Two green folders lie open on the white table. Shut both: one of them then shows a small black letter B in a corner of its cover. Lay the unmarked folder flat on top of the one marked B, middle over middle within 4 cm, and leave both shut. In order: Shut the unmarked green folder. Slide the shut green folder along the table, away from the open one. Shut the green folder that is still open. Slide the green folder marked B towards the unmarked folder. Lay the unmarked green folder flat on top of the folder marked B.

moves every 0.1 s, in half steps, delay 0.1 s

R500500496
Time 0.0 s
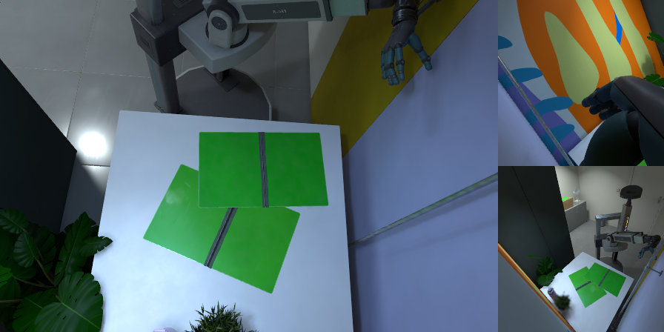C568 R633696394545533417416485449093t515490622i521603619m504605623r487605619l472601598e612698457

Rt500498500i500502499
Rt500491498i500510495m500506497r500503499
Rt499482493i500518489m500515491r500506497l499506496
Rt500479488i500522483m500522485r500519488l499511492
Rt501483487i500516486m500520484r500525482l498517485
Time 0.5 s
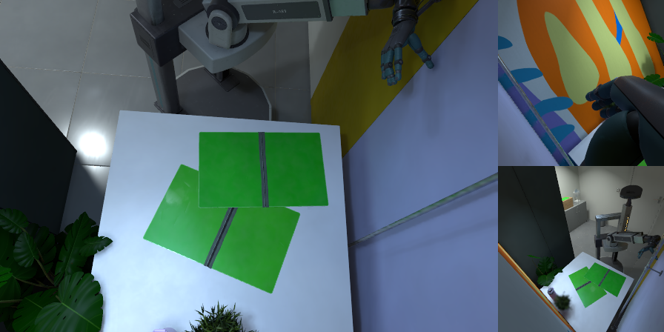C568 R633696394544533417416485449093t513477618i521622610m504620614r487614615l471607595e612698457

Rt502486487r500516487l498515485
Rt502489490i500504495m500505494r500505494
Rt503490490m500502498r500503496l499504494
Rt503491490l499503495
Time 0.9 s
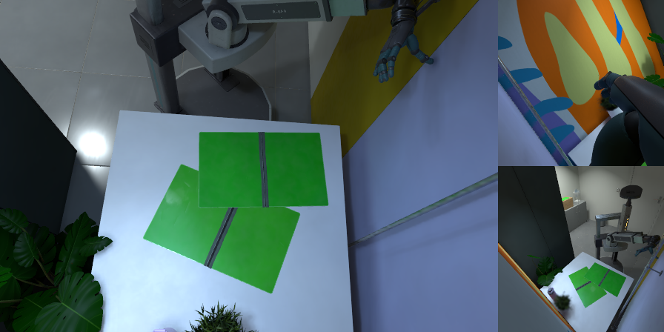C568 R633696394545533417416484448093t512468609i521631599m504632603r487630602l469622580e611698457

Rt504491491
R504498500t504491492
R504488500t504491491e502486500
R506474497t505491491e504472500
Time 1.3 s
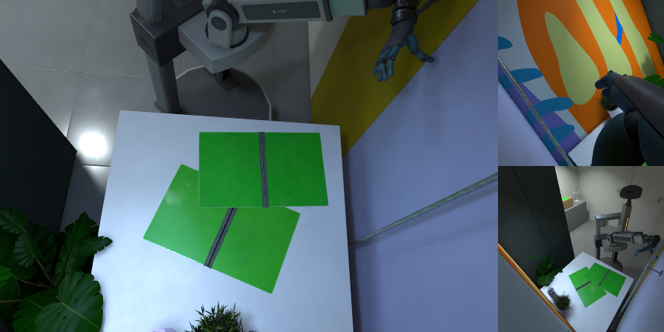C568 R633695394545533417416484448093t512464606i521631599m504632603r487633600l468624576e611698458

R506462497t506492492e506460499
R506454497t508492492e506452499
R506446497e508444499
R506450495t509493493e508446499
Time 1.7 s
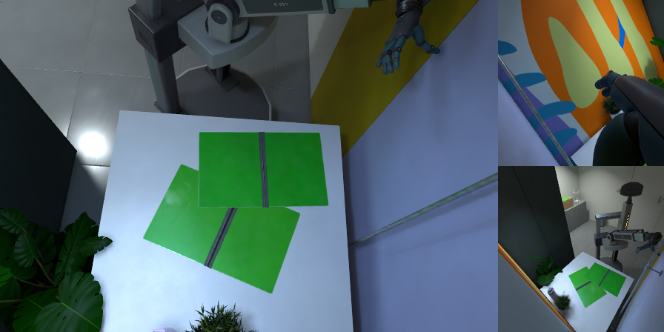C568 R633685394545533417416484448093t511463605i521631599m504632603r487633600l468624576e611688458

R506456495t510493493e508452499
R506456497e508452499
R506452497t510493493e508448499
R506452497t510493492e508448499
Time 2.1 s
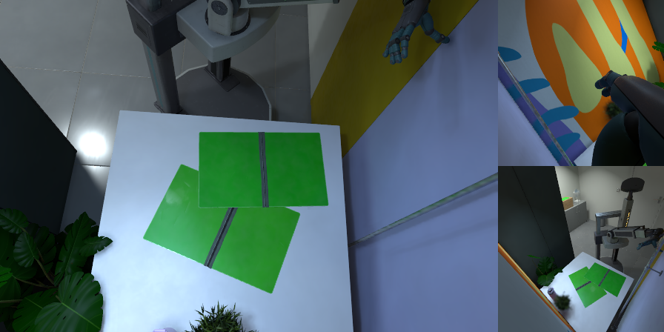C568 R632675394545533417416484448093t513463605i521631599m504632603r487633600l468624576e611678458

R506454495t510493492e510450499
R508454495e510450499
R508454497e510450499
R508454497e510450499
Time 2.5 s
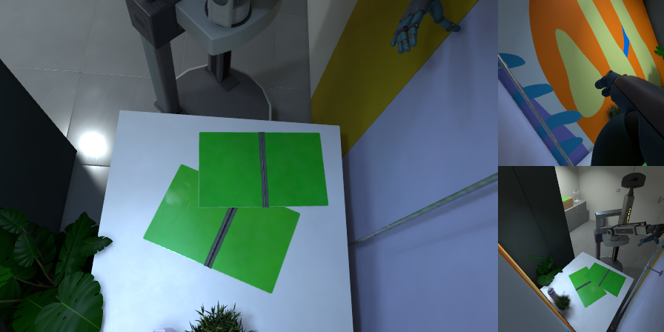C568 R632666394545533417416484447093t514463605i521631599m504632603r487633600l468624576e611671457

R508456497e510452499
R508460497t510493493e510454499
R508468497e510462499
R508480497
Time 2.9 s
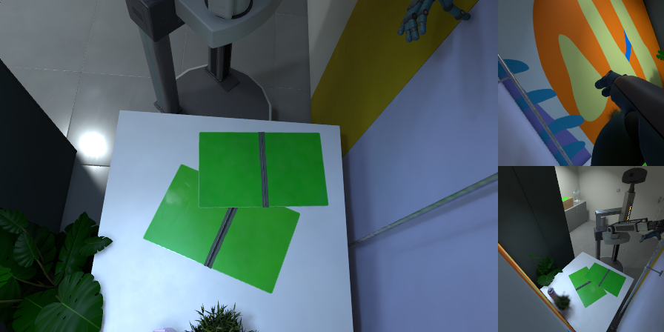C568 R632657394546533417417484447093t515463605i521631599m504632603r487633600l468624576e611661458

hold
hold
hold
hold
R507532467510508497500
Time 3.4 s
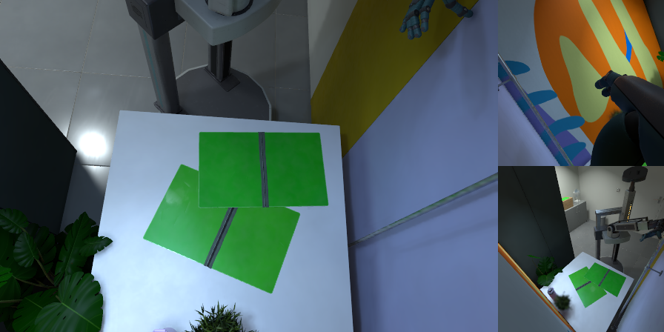C568 R632656394546533417417483447093t515463605i521631599m504632603r487633600l468624576e611659458

R507566437518510498500
R508588423522512500500
R510596425520514502500t503494493
R509600431519516504500
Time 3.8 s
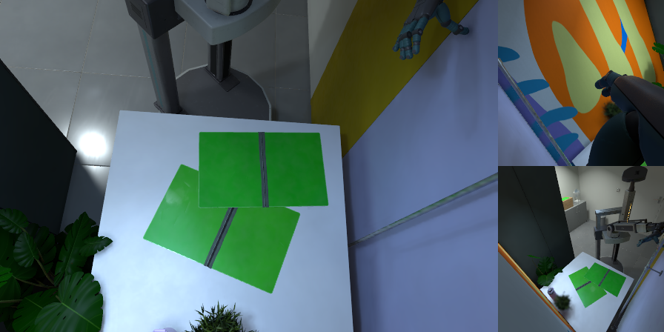C568 R631667385544540420415490448093t521462604i521631599m504632603r487633600l468624576e611663449

R505602435519516506500t501494493
R501602438519518508500t500494493
R498602442519518508500t499494494
R492604449519516506500t498495494
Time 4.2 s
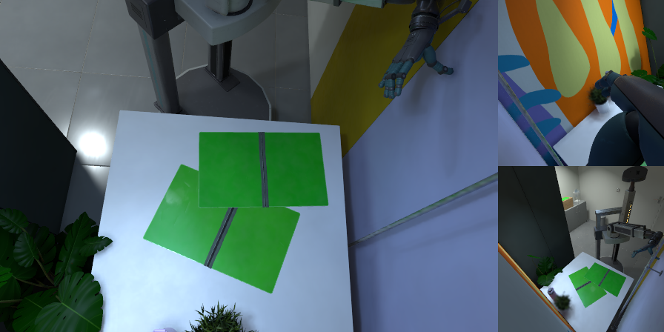C568 R630690371538553424412495453093t520462604i521631599m504632603r487633600l468624576e614677433

R487604451519514506500t498495494
R479602456519514506500t497496495
R474600461519512506500t497499499
R472602465519510504500t498500500
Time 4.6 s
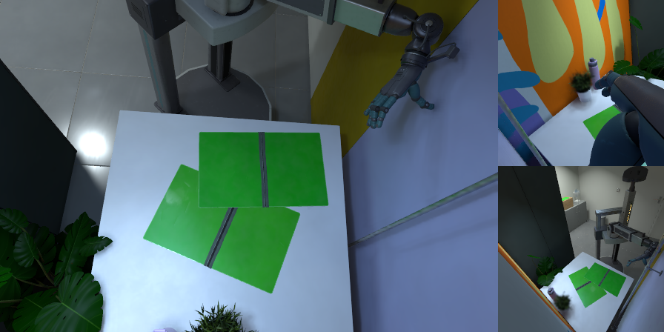C568 R627710363530562428408498460093t517462605i521631599m504632603r487633600l468624576e616687425

R470600467519510504500
R467600471519510504500
R467602475519510504500
R463602478518510502500
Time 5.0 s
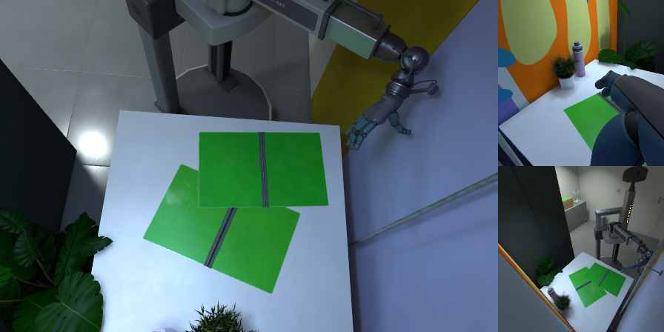C568 R620732356523572435406500466093t515463605i521631599m504632603r487633600l468624576e614700416

R462602482518510502500
R460600486519512504500
R461600488519512504500
R457600493517510504500
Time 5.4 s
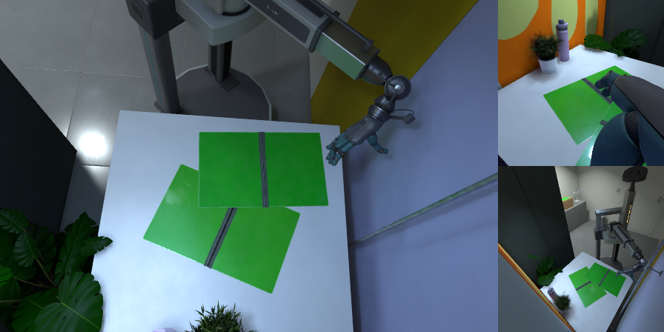C568 R611757353516581444403502475093t515463605i521631599m504632603r487633600l468624576e610718406

R455600497517510504500
R456596499516510502500
R458592502518510502500
R456586507516510502500
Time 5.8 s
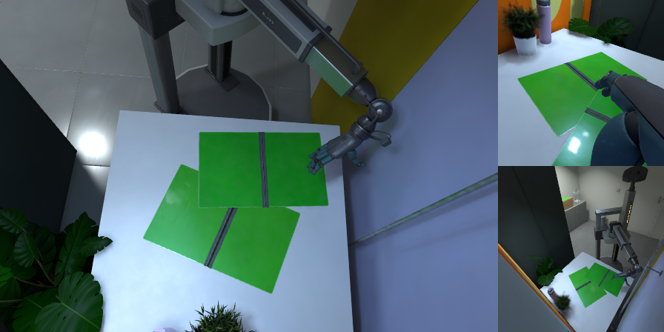C568 R602778352511587453402502482093t515463605i521631599m504632603r487633600l468624576e605733401

R457584509514510502500
R459580510514510502500
R459574512515510504500
R461570514514508502500
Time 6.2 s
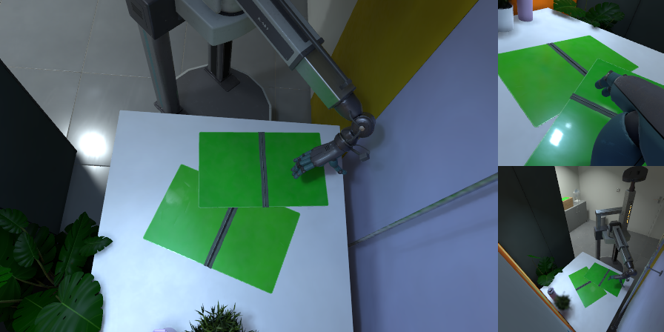C568 R594794355507592460401502489093t515463605i521631599m504632603r487633600l468624576e601743398

R463568514512508503500
R463564516512508503500
R468558518510508503500
R479534510506504501500
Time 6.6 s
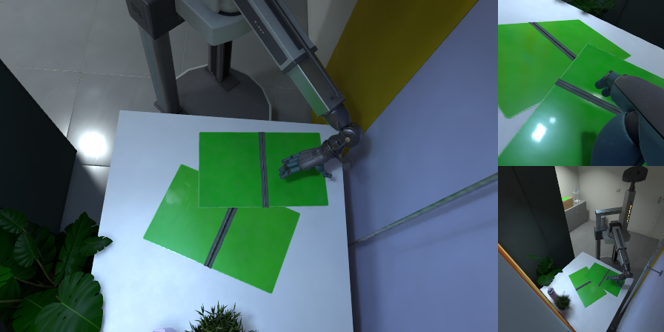C568 R585809358503595469400501495093t515463605i521631599m504632603r487633600l468624576e596754397

hold
R500500498
hold
hold
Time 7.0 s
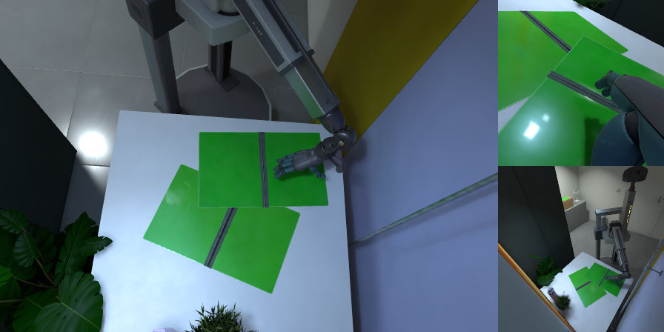C568 R583814360502596471400501497093t515463605i521631599m504632603r487633600l468624576e594757397

hold
R495530492500500502500
R491556487500498502500
R493554489500498502500
R498536496
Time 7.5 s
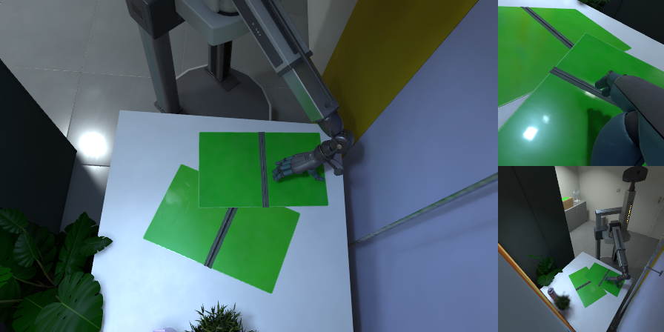C568 R582819359501596471400500497093t515463605i521631599m504632603r487633600l468624576e594763395

R500526500
R500520500
R502512498
hold
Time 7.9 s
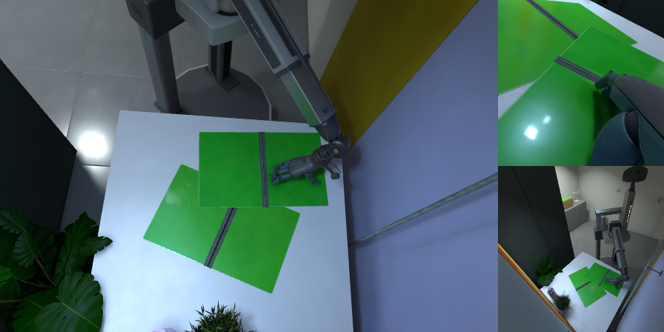C568 R581825358500596471400499496093t516463605i521631599m504633603r488633599l468624576e594768395

Rt499500500r499498501
R500508498m500499500
R500508500t498500500
R497510508500496500500m499498501r499498502
R492512519500490500500
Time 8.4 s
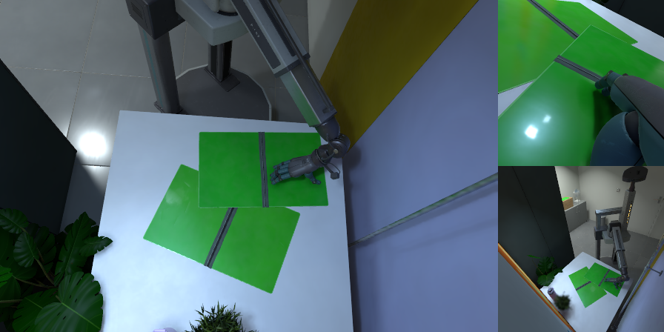C568 R581825359501596471400500495093t517462605i521631599m505633602r489633598l468624576e594768396

R488512537500484500500t496501500
R487512552500478500500r497497503
R494512561500474500500t494501500
R501512566500472500500t493501500m497498502
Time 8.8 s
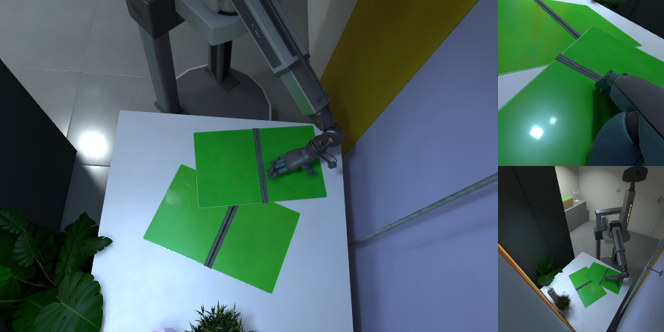C568 R579826367504596471401499483093t518462605i521631599m505633602r489634598l468624576e590768404

R511512567500472500500m497497502r496496504
R519510566500472500500t492501501
R529510561500470500500t491501500m499496503
R536510556500470500500r498495504
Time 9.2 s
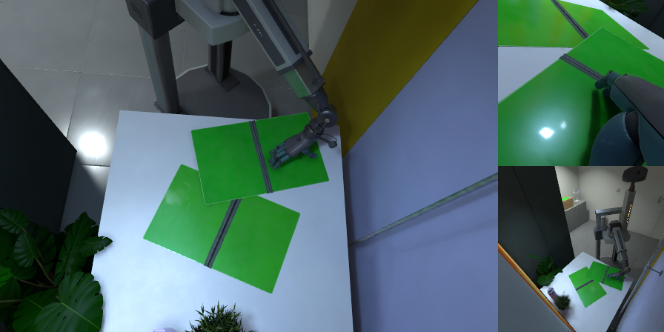C568 R582826381510596473407499464093t518462605i521631599m503633602r487634598l468624576e586767421

R541510546500472500500t490502500
R540512536500476500500m500496503r498494505
R533512525500482500500t492502500r499494505
R526510515500486500500m501496503
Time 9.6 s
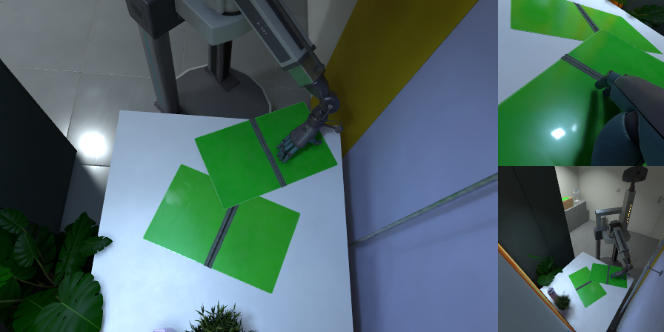C568 R590825391515596475415499447093t513463605i521631599m503633602r486634598l468624576e588766433

R517500506
R508488501r501493505
R504472500t498501500
R500460500t503499500m501501499r501498501
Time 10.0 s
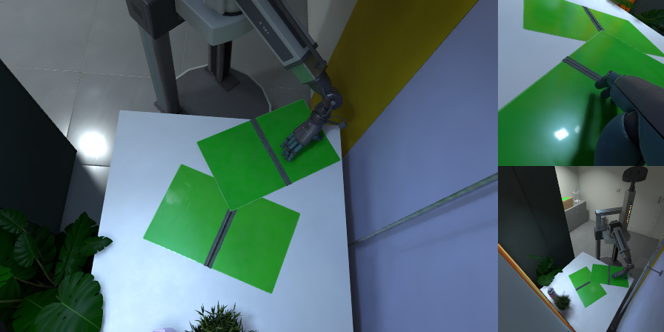C568 R593822392515596476417499445093t508465605i521631599m504629605r486627603l468624576e589763435

R500472498t506498500m500502498r501504497
Rt506498500m500503498r501505496
R500500498
hold
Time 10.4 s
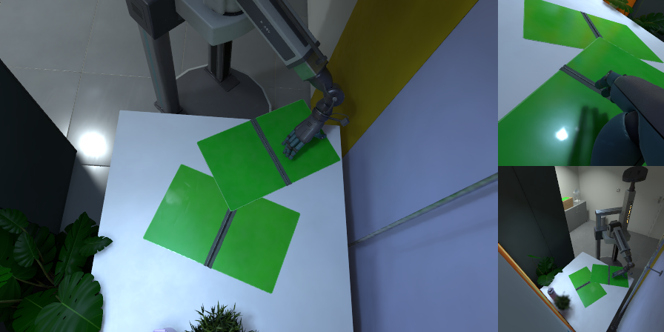C568 R593819392515596476417499444093t514463605i521631599m504632603r487631600l468624576e588760435

R500498502500498502500t501501501i500497503m500498502r500499501l501499502
R503484524499496508500t500505503i500494506m500494505r500495505l502496506
R505470548498494516500t500509505i500491508m500491508r500492508l502494508
R508468559496492523500t500509508i500490509m500490509r500490509l503492509
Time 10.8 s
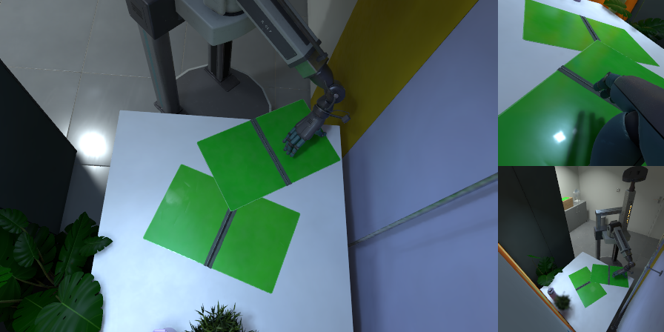C568 R593815397510596475419494442093t515467608i521625605m504627608r487627604l469620582e590758441

R508474559497492525500t500511508i500489508m500489508r500489508l502491509
R510480559499492524500t500511507i500489508m500489508r500489508l501491509
R510484557499492524500t500511505i500489507m500489507r500489507l501491507
R512490553497492525500i500489506m500489506r500489507l500491507
